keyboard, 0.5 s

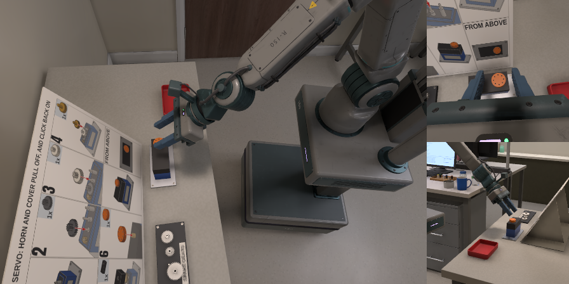R -81 562 332, -71 70 -6, -10 -1 100, 48. Camera 688, 8 87 49, 100 -9 0

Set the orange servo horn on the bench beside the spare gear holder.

> a3 f28 s1
